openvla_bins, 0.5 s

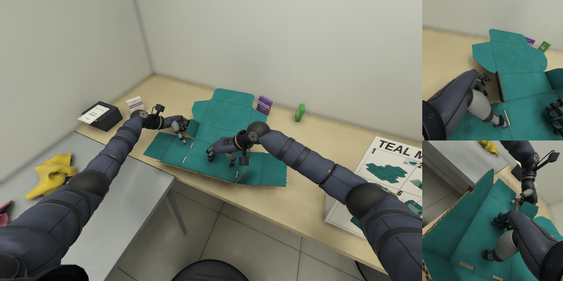R 42 87 702, 0 66 76, -94 -26 22, 66, tips 14 8 124, 21 89 125, 4 89 125, -13 91 122, -27 92 108. L -97 -33 800, 70 64 32, -29 66 -69, 72, tips 15 12 123, 15 -106 124, 6 -44 74, -10 -40 66, -21 -39 60. Base. Head 6 49. Camera 603, 0 -66 -75

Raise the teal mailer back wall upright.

128 128 128 128 128 128 189 128 128 128 128 128 128 128 128 128 128 128 128 128 128 128 152 144 113 155 131 120 191 128 128 128 128 128 128 128 128 128 128 128 128 128 128 128 128 128 128 128 128
